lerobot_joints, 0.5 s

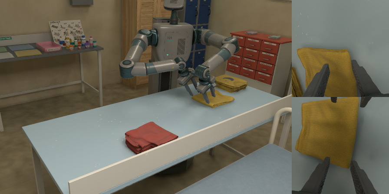R joints 70 33 -80 121 85 -66 65, 459 21 73, -12 54 -84, 29 -79 -54, 49. L joints 94 3 -113 71 -75 103 -94, 596 75 71, -28 48 -83, 28 -79 -54, 52. Torso joints 665. Base. Camera 2082 -823 779, -88 27 -39, 28 96 3
{"right_j1.pos": 70.0, "right_j2.pos": 33.2, "right_j3.pos": -80.1, "right_j4.pos": 121.0, "right_j5.pos": 84.7, "right_j6.pos": -65.7, "right_j7.pos": 64.9, "right_grip.pos": 38, "left_j1.pos": 94.1, "left_j2.pos": 2.7, "left_j3.pos": -113.0, "left_j4.pos": 70.6, "left_j5.pos": -75.0, "left_j6.pos": 103.2, "left_j7.pos": -93.9, "left_grip.pos": 41, "t1.pos": 665.1, "forward.pos": 0.0, "left.pos": 0.0, "turn_left.pos": 0.0}

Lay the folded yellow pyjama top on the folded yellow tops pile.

{"right_j1.pos": 66.9, "right_j2.pos": 33.8, "right_j3.pos": -80.7, "right_j4.pos": 119.3, "right_j5.pos": 83.8, "right_j6.pos": -63.3, "right_j7.pos": 61.6, "right_grip.pos": 38, "left_j1.pos": 91.9, "left_j2.pos": 1.4, "left_j3.pos": -114.6, "left_j4.pos": 69.0, "left_j5.pos": -76.1, "left_j6.pos": 102.5, "left_j7.pos": -93.7, "left_grip.pos": 41, "t1.pos": 664.6, "forward.pos": -0.1, "left.pos": -0.2, "turn_left.pos": 0.0}
